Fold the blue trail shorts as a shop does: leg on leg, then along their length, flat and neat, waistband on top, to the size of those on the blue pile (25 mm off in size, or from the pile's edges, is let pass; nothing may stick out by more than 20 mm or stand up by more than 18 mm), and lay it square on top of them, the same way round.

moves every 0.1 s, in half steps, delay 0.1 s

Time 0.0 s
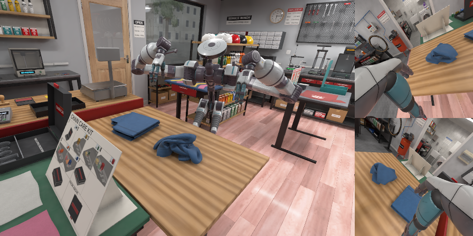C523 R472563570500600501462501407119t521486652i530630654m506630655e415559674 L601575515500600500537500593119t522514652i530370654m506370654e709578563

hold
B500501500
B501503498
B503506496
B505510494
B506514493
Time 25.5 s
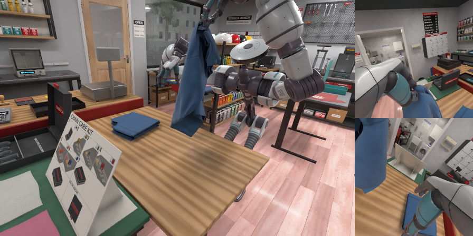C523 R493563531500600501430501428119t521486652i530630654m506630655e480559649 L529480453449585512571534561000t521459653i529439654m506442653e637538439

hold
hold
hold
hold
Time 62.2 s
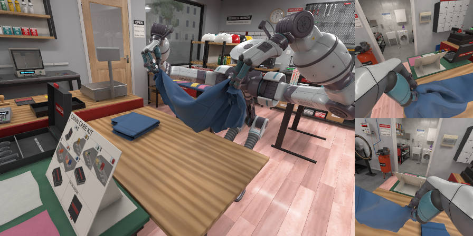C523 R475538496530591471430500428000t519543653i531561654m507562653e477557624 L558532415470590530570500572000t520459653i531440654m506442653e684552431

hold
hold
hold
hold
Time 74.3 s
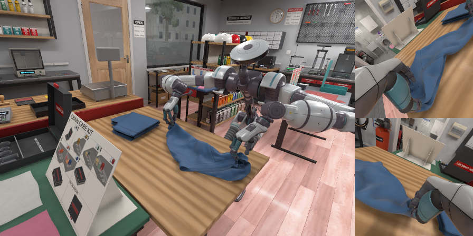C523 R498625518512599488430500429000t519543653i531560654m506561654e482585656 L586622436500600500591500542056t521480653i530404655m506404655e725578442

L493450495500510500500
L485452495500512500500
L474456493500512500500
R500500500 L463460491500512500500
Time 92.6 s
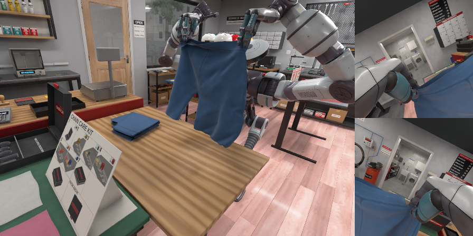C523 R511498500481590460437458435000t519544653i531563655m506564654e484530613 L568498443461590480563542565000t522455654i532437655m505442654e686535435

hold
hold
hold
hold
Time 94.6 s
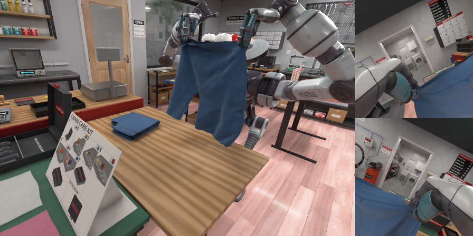C523 R511498500481590460437458435000t519544653i531563655m506564654e484530613 L568498443461590480563542565000t522455654i532437655m505442654e686535435

hold
hold
hold
hold
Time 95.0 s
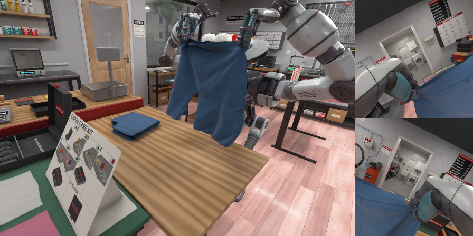C523 R511498500481590460437458435000t519544653i531563655m506564654e484530613 L568498443461590480563542565000t522455654i532437655m505442654e686535435

hold
hold
hold
hold
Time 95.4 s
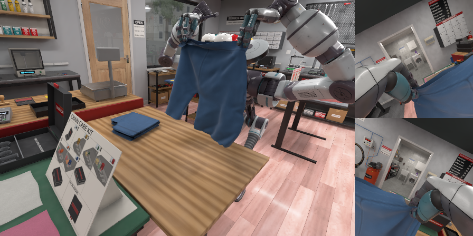C523 R511498500481590460437458435000t519544653i531563655m506564654e484530613 L568498443461590480563542565000t522455654i532437655m505442654e686535435

hold
hold
hold
hold
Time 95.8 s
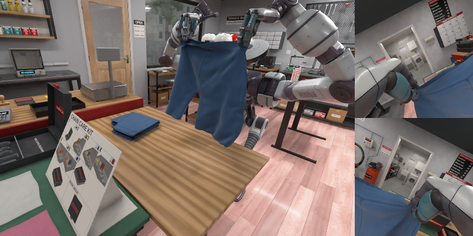C523 R511498500481590460437458435000t519544653i531563655m506564654e484530613 L568498443461590480563542565000t522455654i532437655m505442654e686535435

hold
hold
hold
hold
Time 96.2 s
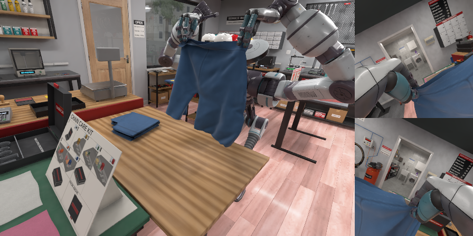C523 R511498500481590460437458435000t519544653i531563655m506564654e484530613 L568498443461590480563542565000t522455654i532437655m505442654e686535435

hold
hold
hold
hold
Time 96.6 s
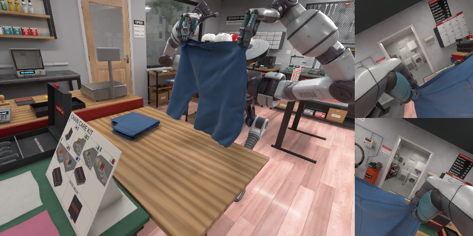C523 R511498500481590460437458435000t519544653i531563655m506564654e484530613 L568498443461590480563542565000t522455654i532437655m505442654e686535435

hold
R500498502 L502498502
R501500504500498502500 L503498504498500500500
R503502505 L501496506
R503506505500496500500 L502496508498500498500
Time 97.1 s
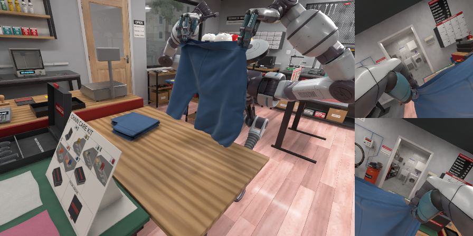C523 R511498500481590460437458435000t519544653i531563655m506564654e484530614 L568497444461590479563542565000t522455654i532437655m505442654e686535435

R502506508500494500500 L502494510498500498500
R502508510502494502500 L500494512496498499500
R504510511502494502500 L501494514
R505510513500494502500 L503492516496498499500
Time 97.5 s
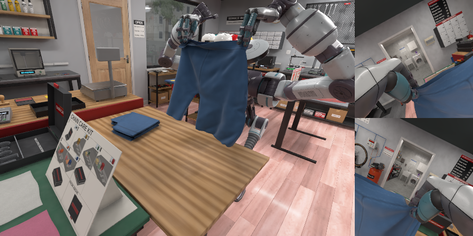C523 R511499501481590460440457433000t520544653i531563655m506564654e483532616 L568497446462590477563543565000t522455654i532437655m505442654e685534435

R505512513500492502500 L503492516496498499500
R505514515503490504500 L502492520494498499500
R506516517503490504500 L502490522493498497500
R508516519502490502500 L503488524493496497500
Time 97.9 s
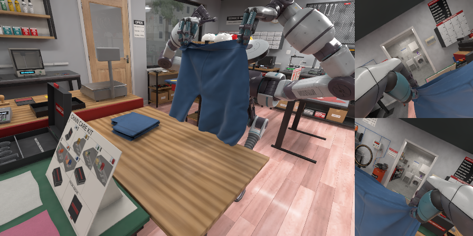C523 R512502504482590460445457429000t520544653i531563655m506564654e482534619 L569495449462589474562545564000t522455654i532437655m505442654e684532436

R508518521502488502500 L503488524493496497500
R506518521503488504500 L503488526494496499500
R508518519503488504500 L503488526492496500500
R506518519503488504500 L505488525491498498500
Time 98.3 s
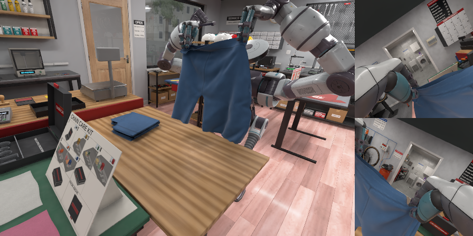C523 R514506508483590460452457424000t520544653i531563655m506564654e481538624 L569493454465588468561547564000t522455654i532437655m505442654e681528437

R508520519502488502500 L505488524493498497500e494476509
R508518519502488502500 L503488524493496497500e494476509
R506516519503490504500 L502488522494496499500e492478510
R506514517501490504500 L502492520496498499500
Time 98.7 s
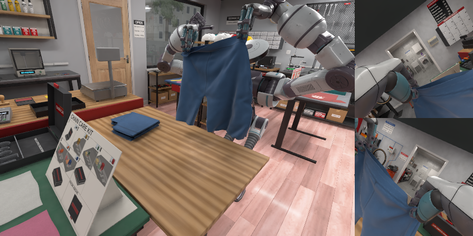C523 R516510512484590460459457419000t520544653i531563655m506564654e480542629 L570490459467587463560550562000t522455654i532437655m505442654e680523439

R505512513500490502500 L504492518496498499500
R504512511502492502500 L503492516496498499500
R504510509502494502500 L502492512496498499500
R504508509502494502500 L502494510496498499500
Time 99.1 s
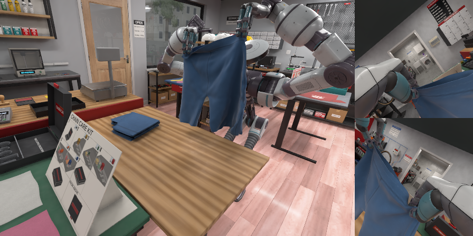C523 R517513515485590460466457416000t520544653i531563655m506564654e479546633 L571489463468585459559552561000t522455654i532437655m505442654e678520440

R504508509 L502494510
R502506508500496500500 L500496510498500498500
R501504504500496500500 L501496506
R500502502 L501498504
